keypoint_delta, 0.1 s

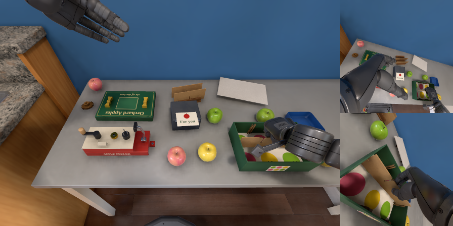R 374 490 305, 43 90 8, -9 -4 99, 0, tips 15 39 124, 24 54 125, 6 52 125, -10 43 56, -22 41 51. L -97 121 337, 81 59 3, 28 -35 -89, 96, tips 15 12 123, 21 -106 124, 4 -106 125, -13 -107 122, -28 -104 102. Base. Head 0 46. Camera 571, 0 75 66, 100 0 0

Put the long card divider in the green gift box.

R501515499499500501499500501t500509497i499496498m500495498r500499500l500500500 L500500500500500500500500500 B500500500 E500500
